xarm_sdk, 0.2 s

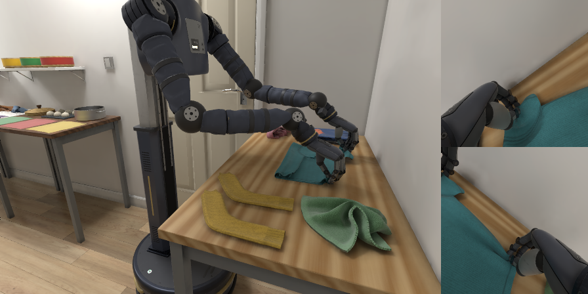R 627 -111 823, 11 0 -99, 99 -1 11, 0, tips 17 47 121, 25 56 126, 4 54 125, -12 50 122, -28 51 109. L 690 143 841, 11 1 -99, -99 0 -11, 0, tips 17 -47 121, 21 -60 126, 4 -55 124, -12 -51 122, -28 -53 109. Base. Camera 569 -894 1172, -35 88 -32, 93 37 -2
right.set_servo_cartesian([627.2, -111.2, 823.4, 173.4, 0.0, 89.7])
right.set_gripper_position(0)
right.move_thumb(16.6, 47.4, 121.0)
right.move_index(25.0, 56.1, 125.6)
right.move_middle(3.6, 53.5, 124.5)
right.move_ring(-12.5, 49.6, 121.6)
right.move_little(-27.7, 51.5, 109.2)
left.set_servo_cartesian([690.5, 142.6, 840.7, -173.6, 0.3, -89.9])
left.set_gripper_position(0)
left.move_thumb(17.3, -46.7, 120.7)
left.move_index(21.4, -60.2, 125.6)
left.move_middle(4.2, -55.0, 124.3)
left.move_ring(-12.3, -51.4, 121.7)
left.move_little(-27.6, -53.5, 109.1)
base.move(0.0, 0.0, 0.0)

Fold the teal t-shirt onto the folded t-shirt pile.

right.set_servo_cartesian([624.9, -110.9, 830.3, 170.9, 0.0, 89.7])
right.move_thumb(19.6, 69.9, 108.9)
right.move_index(20.0, 37.1, 117.6)
right.move_middle(4.6, 45.5, 120.5)
right.move_ring(-12.5, 48.6, 121.6)
right.move_little(-27.6, 51.1, 109.2)
left.set_servo_cartesian([680.2, 142.3, 854.6, -171.1, 0.3, -89.9])
left.move_thumb(19.2, -67.6, 109.5)
left.move_index(19.9, -39.9, 117.3)
left.move_middle(4.7, -48.5, 120.9)
left.move_ring(-12.3, -51.8, 121.7)
left.move_little(-27.6, -53.1, 109.1)
base.move(0.1, 0.0, 0.0)
